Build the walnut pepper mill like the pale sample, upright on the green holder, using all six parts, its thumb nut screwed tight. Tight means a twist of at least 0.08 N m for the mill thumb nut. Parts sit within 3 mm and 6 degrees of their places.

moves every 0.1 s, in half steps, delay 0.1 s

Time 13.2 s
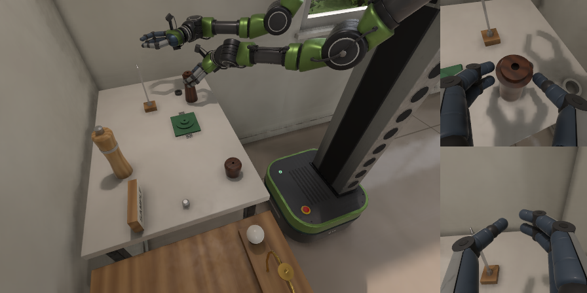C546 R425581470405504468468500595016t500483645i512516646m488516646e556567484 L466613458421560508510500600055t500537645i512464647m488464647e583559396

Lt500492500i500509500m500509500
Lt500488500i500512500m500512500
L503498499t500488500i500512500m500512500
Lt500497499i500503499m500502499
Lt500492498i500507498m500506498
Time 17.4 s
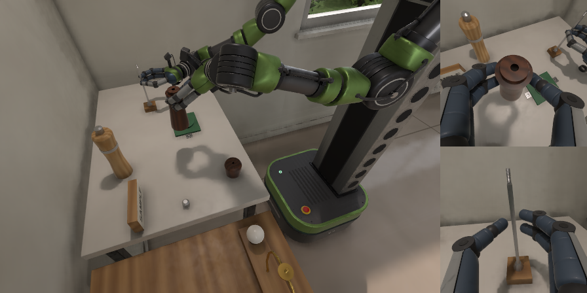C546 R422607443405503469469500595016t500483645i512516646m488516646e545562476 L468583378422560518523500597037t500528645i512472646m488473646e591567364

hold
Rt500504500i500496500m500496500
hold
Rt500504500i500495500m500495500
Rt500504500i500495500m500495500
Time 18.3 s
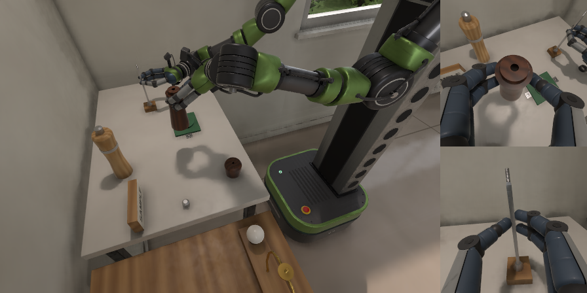C546 R422607443405503469469500595004t500489646i512509647m488509647e545562476 L468583378422560518523500597037t500528645i512472646m488473646e591567364

Rt500513493i500491495m500490495
Rt500520490i500488493m500487493
R503488499t500518491
R504476500i500487494m500487494
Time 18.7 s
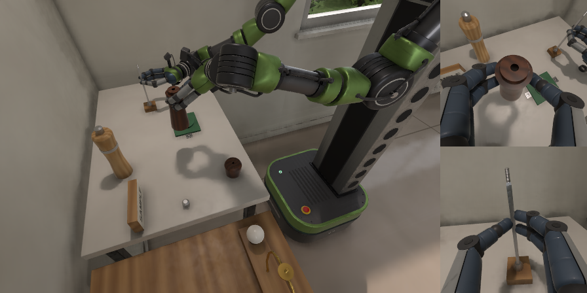C546 R422607443405503469469500595000t500491644i512508646m488508646e545562476 L468583378422560518523500597037t500528645i512472646m488473646e591567364

R515466491t500516493
R535466480
R559468465
R583474451
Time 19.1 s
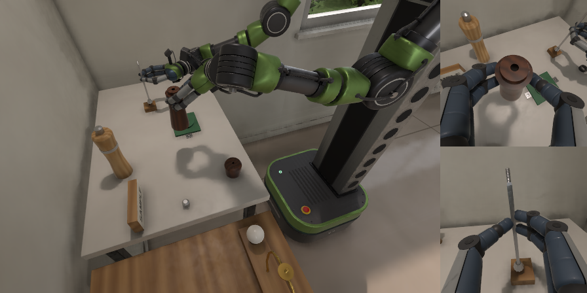C546 R425602442405503469469500595000t500491644i512508646m488509646e551565476 L468583379422560518523500597037t500528645i512472646m488473646e591567364

R599478438
R608482432
R607490429
R606498428499498502500
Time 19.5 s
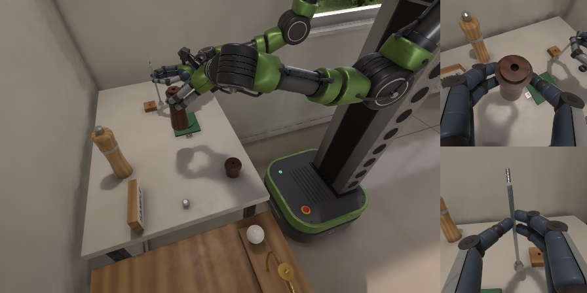C546 R441599432405504469469500595000t500491644i512509646m488509646e569572473 L468583378422560518523500597037t500528645i512472646m488473646e591567364

R598506431
R589508436
R575508443
R565508452
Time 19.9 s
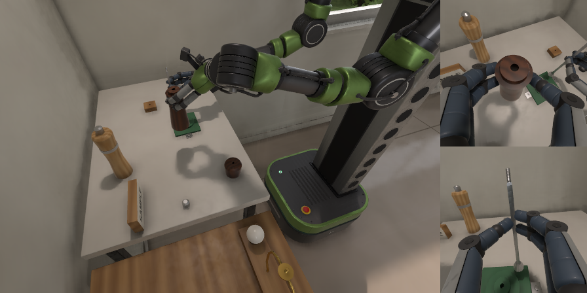C546 R456600420405503469469500595000t500491644i512509646m488509646e584575473 L468583378422560518523500597037t500528645i512472646m488473646e591567364

R548506464
hold
hold
R505498498500498500500
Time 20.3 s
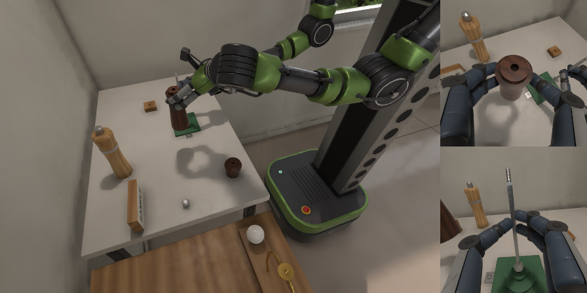C546 R463601415405503469469500595000t500491644i512509646m488509646e590576474 L468583378422560518523500597037t500528645i512472646m488473646e591567364

R502498501
R502498501
hold
R501498498499506502500
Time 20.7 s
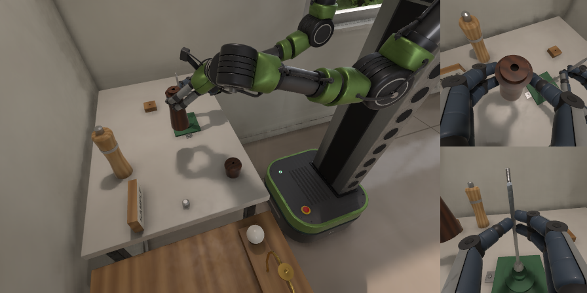C546 R464601415405503468468500595000t500491644i512509646m488509646e590576474 L468583378422560518523500597037t500528645i512472646m488473646e591567364

R501500498499512502500
R501504498500512500500
R503508499
R503510499
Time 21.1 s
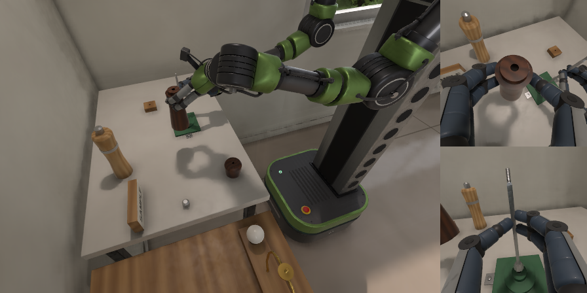C546 R463602415404503473473500596000t500491644i512509646m488509646e591576474 L468583378422560518523500597037t500528645i512472646m488473646e591567364

R502510501
R502510501
R502510501
R502512501
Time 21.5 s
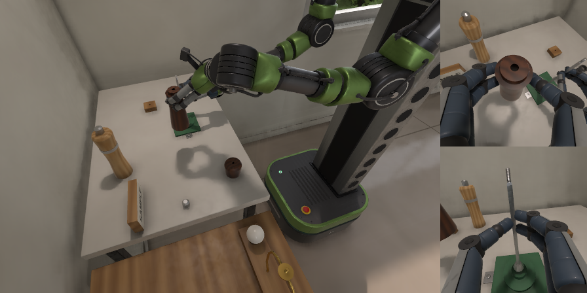C546 R463604415404503473473500596000t500491644i512509646m488509646e590576474 L468583378422560518523500597037t500528645i512472646m488473646e591567364

R502510501
hold
hold
hold
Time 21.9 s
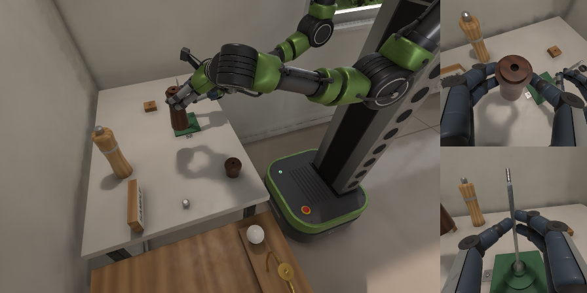C546 R463606415404503473473500596000t500491644i512509646m488509646e590576474 L468583378422560518523500597037t500528645i512472646m488473646e591567364

hold
Rt500508497i500493497m500493497
Rt500501500i500499500m500499500
Rt500499500i500502500m500502500
Rt500497500i500503500m500503500
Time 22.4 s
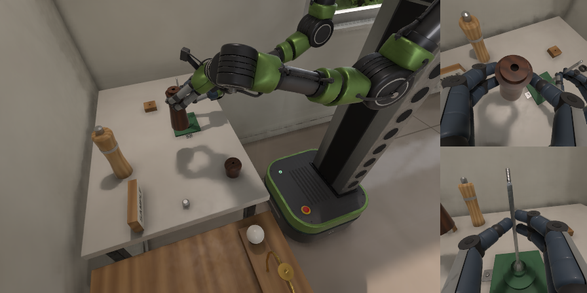C546 R463606415404503473473500596003t500490645i512510647m488510647e590576474 L468583378422560518523500597037t500528645i512472646m488473646e591567364

Rt500496499i500503499m500503499
R503500499t500492500i500508500m500508500
Rt500484500i500516500m500516500
Rt500485501i500515501
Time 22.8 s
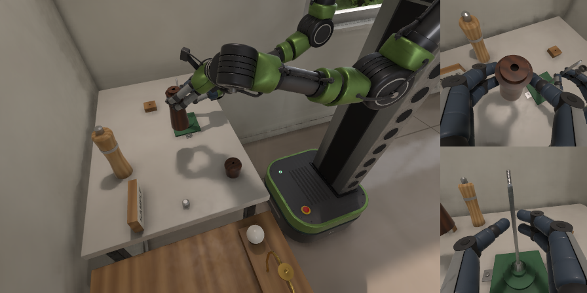C546 R463606415404503473473500596014t500484645i512515646m488515646e590576474 L468583378422560518523500597037t500528645i512472646m488473646e591567364

Rm500510500
Ri500505500m500505500
hold
hold
R512496503
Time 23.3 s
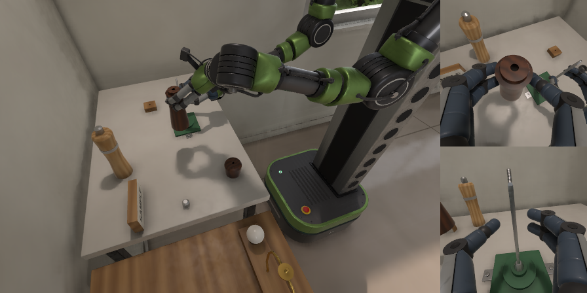C546 R463606415404503473473500596040t500471645i512528647m488528646e590576473 L468583378422560518523500597037t500528645i512472646m488473646e591567364

R529496508
R541500520501502498500
R547508533501506492500
R537520560504512480500
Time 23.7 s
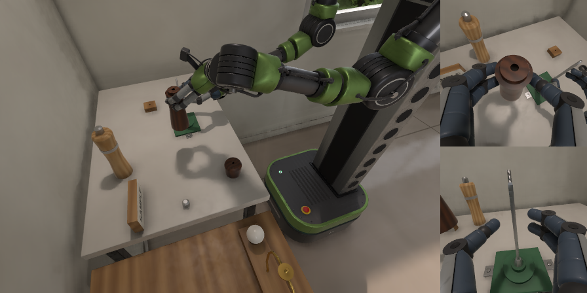C546 R468606416404504474474500597040t500471645i512529647m488528646e595576475 L468583378422560518523500597037t500528645i512472646m488473646e591567364

R521536588506518466500
R501548612510524452500
R486556627509530445500
R475558633507532440500
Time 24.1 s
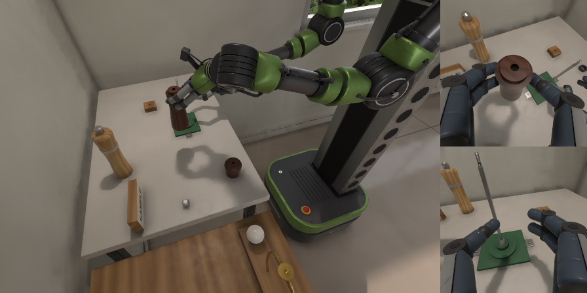C546 R471611428404520482481501598041t500471645i512529647m488528646e601576477 L468583378422560518523500597037t500528645i512472646m488473646e591567364

R466558633504534436500
R455550622502534435500
R445540605498536434500
R442524582496536435500
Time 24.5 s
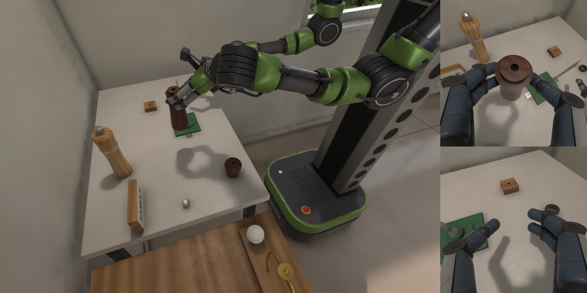C546 R464623452417556501501501600041t500471645i512529647m488528646e594576475 L468583378422560518523500597037t500528645i512472646m488473646e591567364

R448510560494536434500
R456502542489534434500
R463498530487534435500
R465496524484534436500
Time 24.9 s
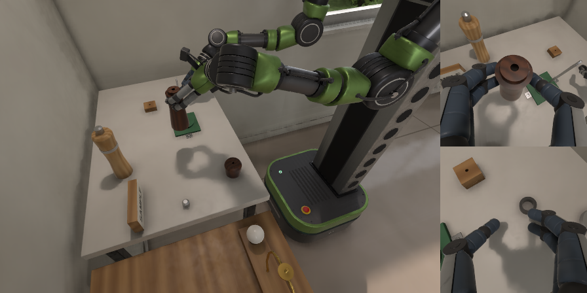C546 R456626462445583511521501598041t500471645i512529647m488528646e575574475 L468583378422560518523500597037t500528645i512472646m488473646e591567364

R469496521481534437500
R469494521478534440500
R472496520475534441500
R474494519473532447500
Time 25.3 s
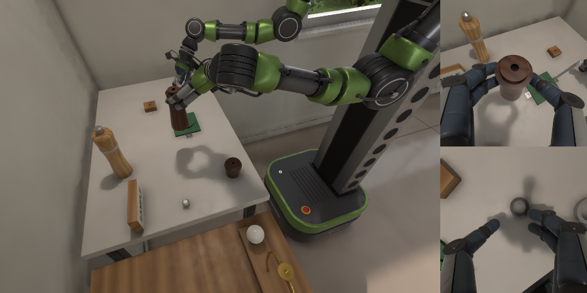C546 R452627466475596510538500593041t500471645i512529647m488528646e559569476 L468583378422560518523500597037t500528645i512472646m488473646e591567364

R478494516473528451500
R484494513477522462500
hold
hold
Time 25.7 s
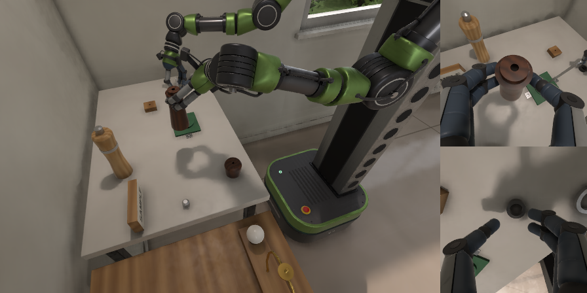C546 R448626468504600497553500585041t500471645i512529647m488528646e541559479 L468583379422560518523500597037t500528645i512472646m488473646e591567364

R502498501499502497500
hold
hold
hold
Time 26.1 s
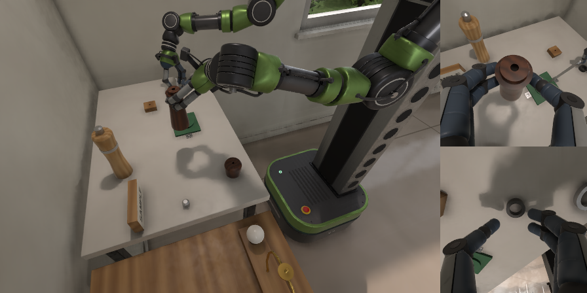C546 R448626469509599494555500583041t500471645i512529647m488528646e538557480 L468583379422560518523500597037t500528645i512472646m488473646e591567364

R502516501
R501536503
R503548503
R503546503
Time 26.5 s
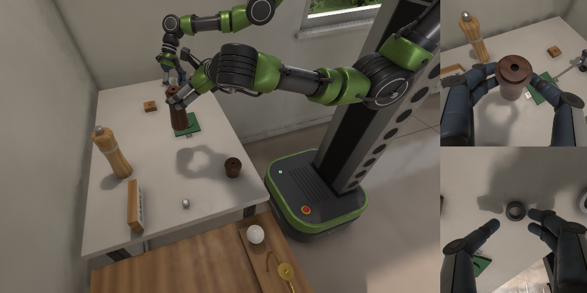C546 R447630469509599494555500583041t500471645i512529647m488528646e537556480 L468583379422560518523500597037t500528645i512472646m488473646e591567364

R504532502
hold
hold
hold
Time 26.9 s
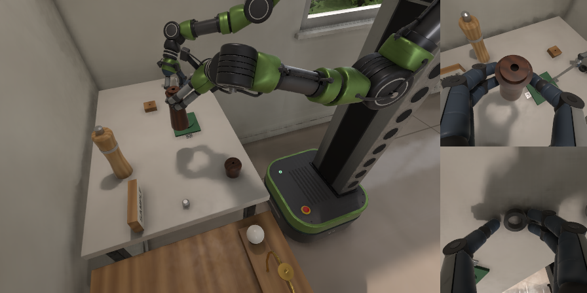C546 R447635470509599494555500583041t500471645i512528646m488528646e535554480 L468583379422560518523500597037t500528645i512472646m488473646e591567364

hold
Rt500508500i500492500m500492500
Rt500502500i500499500m500499500
Rt500505498i500496499m500496499
Rt500509497i500492498m500493498
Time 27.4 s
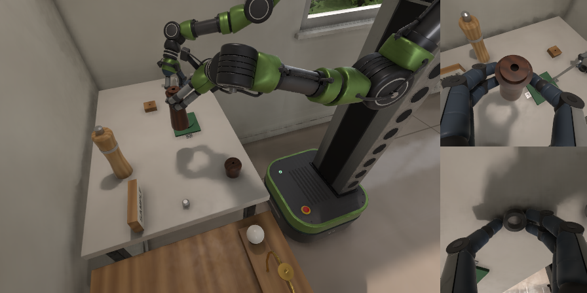C546 R447635470509599495555500583034t500475645i512526646m488525646e535554480 L468583379422560518523500597037t500528645i512472646m488473646e591567364

Rt500511497i500490498m500491498
Rt500507499i500493499m500494499
R503490497m500494499
R502474495t500507498
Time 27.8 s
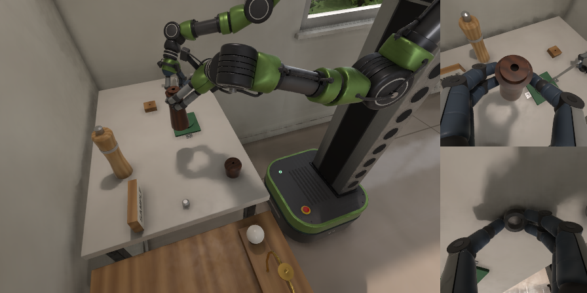C546 R447635470509599494555500583028t500478644i512523646m488523646e535554480 L468583379422560518523500597037t500528645i512472646m488473646e591567364

R503452484t500508498i500494499m500493499
R505430467i500493499
R509414449m500493498
R511400435t500508498i500492498m500492498
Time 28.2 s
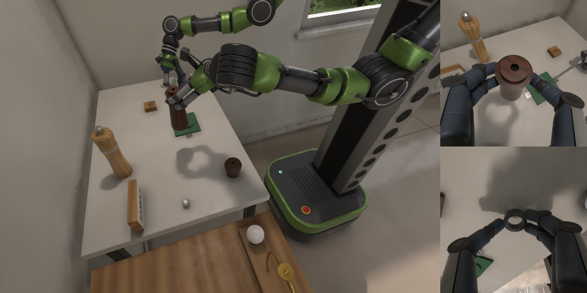C546 R448626465508599494555500583027t500478645i512523646m488523646e539557478 L468583379422560518523500597037t500528645i512472646m488473646e591567364

R513392425t500509498
R515392419t500509497
R518394414
R523396412
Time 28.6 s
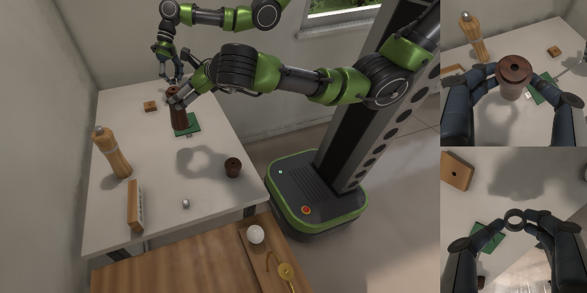C546 R449608452508600494555500583027t500478645i512523646m488522646e541559473 L468583378422560518523500597037t500528645i512472646m488473646e591567364

R527400407
R533404405
R533408403
R537414400
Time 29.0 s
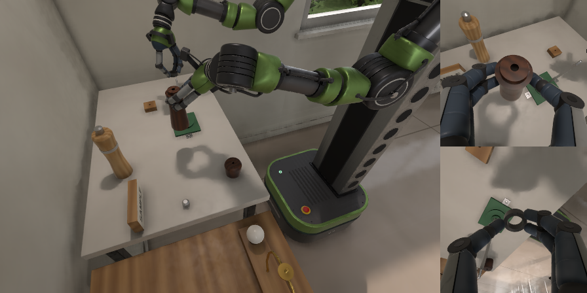C546 R453594439508600495555500583027t500478645i512523646m488522646e542559469 L468583378422560518523500597037t500528645i512472646m488473646e591567364

R534426401 Lt500482495i500518495
R533442405
R529460414
R525478423
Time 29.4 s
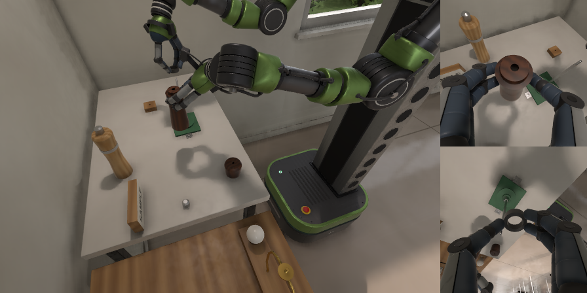C546 R459582421509599495555500583027t500478645i512523646m488522646e542558461 L468583378422560518523500597037t500528645i512473646m488473646e591567364

R517488442
R511496465
hold
hold
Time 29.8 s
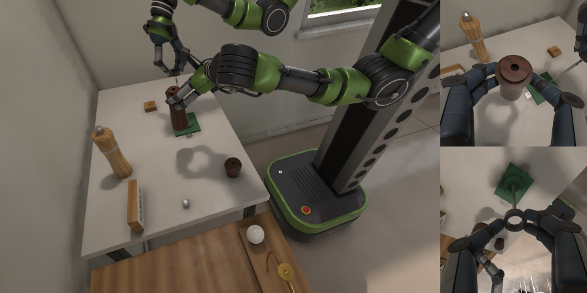C546 R461581414509599495555500583027t500479645i512523646m488522646e542558458 L468583378422560518523500597037t500528645i512473646m488473646e591567364

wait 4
R504498502
hold
hold
hold
R502512501501500498500
R502530501501500494500
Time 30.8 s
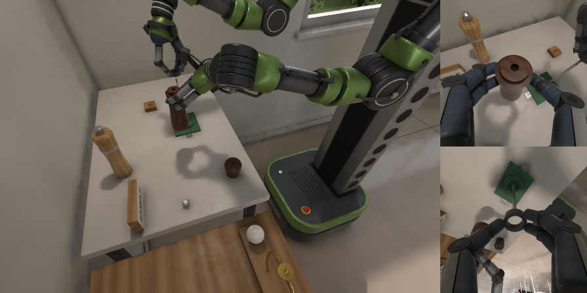C546 R461581414509599494555500583027t500479645i512523646m488522646e542558458 L468583378422560518523500597037t500528645i512473646m488473646e591567364

R499556502494500484500
R498576504486500477500
R496594505482500472500
R498604505482502472500
